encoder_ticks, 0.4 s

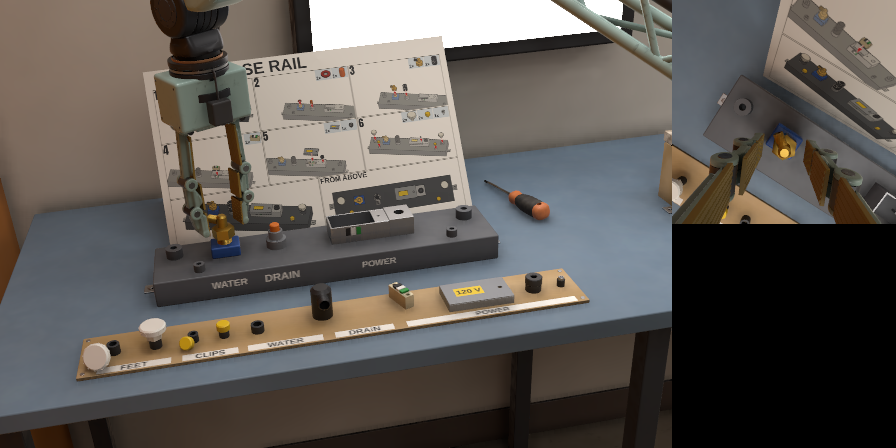R joints 54 59 62 0 59 -169, 626 -814 117, 0 0 -100, -90 -43 0, 58. Torso joints 152. Base. Camera 604 395 677, -12 -89 -45, -98 17 -6
2659,2720,2748,2045,2723,122,58,152,0,0,2048

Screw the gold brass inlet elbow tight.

2659,2720,2748,2045,2723,124,19,152,0,0,2048
